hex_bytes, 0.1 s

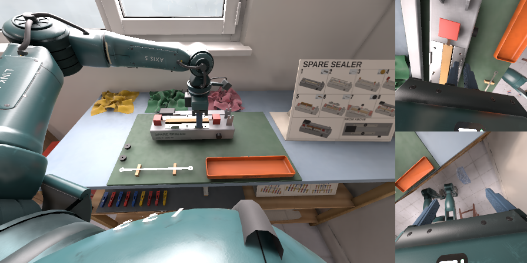R 419 131 106, -1 100 0, 95 1 -31, 110. L 6 335 383, 0 100 1, 3 1 -100, 14. Base. Head 18 45. Camera 436, 0 71 71, 100 0 0

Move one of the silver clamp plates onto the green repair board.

80080080080080080000080080082E80080180FE00800800800800800
